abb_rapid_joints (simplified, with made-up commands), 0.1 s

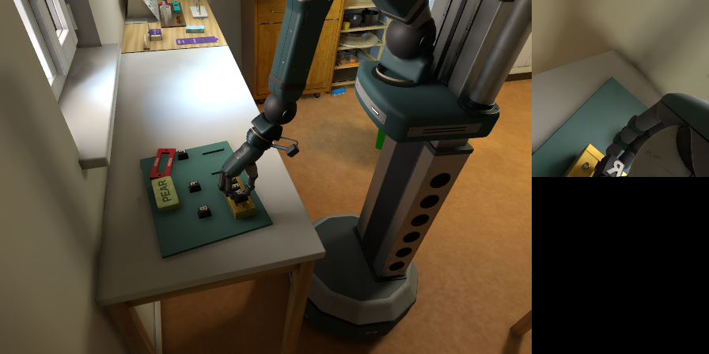R joints -21 41 126 -25 7, 503 189 870, -2 7 -100, 96 27 0, 19, tips 15 28 124, 21 62 125, 4 62 125. Torso joints 702. Camera 542 796 1479, -12 -73 -67, -99 14 3
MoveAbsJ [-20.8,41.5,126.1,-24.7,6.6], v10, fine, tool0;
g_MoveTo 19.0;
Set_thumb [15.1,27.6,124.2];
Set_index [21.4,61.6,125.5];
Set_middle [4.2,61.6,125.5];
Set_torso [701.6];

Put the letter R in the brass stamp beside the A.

MoveAbsJ [-20.8,43.2,125.6,-25.9,6.7], v80, fine, tool0;
g_MoveTo 4.0;
Set_thumb [16.1,41.6,120.4];
Set_index [20.8,52.1,122.5];
Set_middle [4.3,55.6,123.3];
